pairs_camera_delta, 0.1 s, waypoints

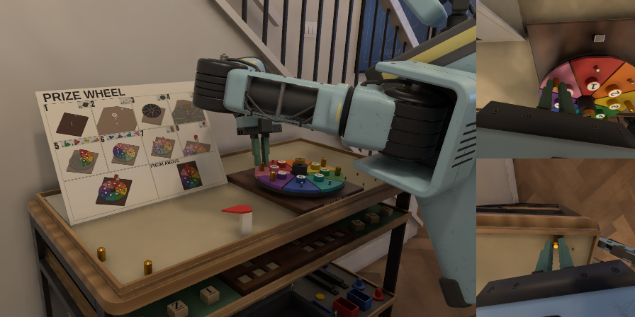R 478 4 1262, -2 95 30, 82 19 -55, 13. L 62 7 1066, 7 99 8, 91 -10 41, 13. Base. Camera 408, 2 -95 -30

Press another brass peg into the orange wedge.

R: position x=-1 y=+0 z=-1 rotation rx=-0.1 ry=+0.0 rz=-0.1 grip=-13 | L: position x=+0 y=-1 z=+0 rotation rx=+0.0 ry=+0.1 rz=-0.1 grip=-13 | base forward=+0 left=+0 turn_left=+0.0
